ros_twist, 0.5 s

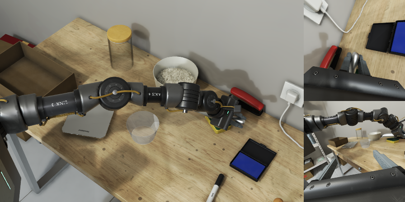R 461 -50 1005, -7 99 -7, 100 8 4, 110. L 887 340 925, 72 4 -69, -50 -66 -56, 22. Camera 470 -540 2080, 7 66 -75, 99 -12 -1

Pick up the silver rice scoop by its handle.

right_twist: {linear: {x: 0.000, y: 0.000, z: 0.000}, angular: {x: 0.00, y: 0.00, z: 0.00}}
right_gripper: {position: 0.110}
left_twist: {linear: {x: -0.059, y: 0.062, z: 0.148}, angular: {x: -0.31, y: -0.09, z: -0.27}}
left_gripper: {position: 0.000}
